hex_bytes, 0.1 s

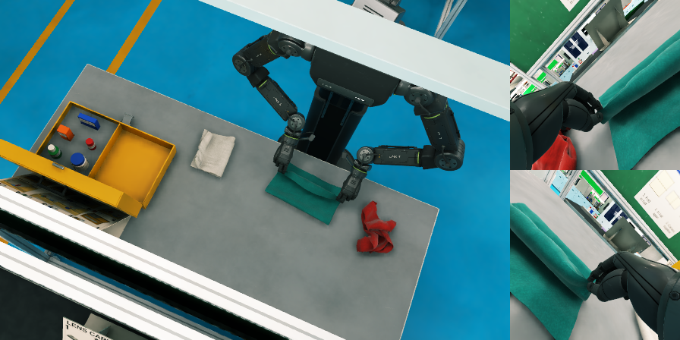R 220 1840 738, -11 95 -28, -34 -30 -89, 0, tips 15 39 102, 19 49 105, 4 43 103, -8 36 47, -19 35 43. L 445 1844 623, -14 95 -27, 43 31 85, 0, tips 15 -39 102, 21 -48 105, 5 -43 104, -8 -36 47, -18 -35 43. Base. Camera 1894, 6 93 37, 100 -6 0

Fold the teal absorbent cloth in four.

8027D881F7A97F7807FFF80080080080080080080080080080080080080080080080682F82885F80F819FFF800800800800800800800800800800800800800800800800800800
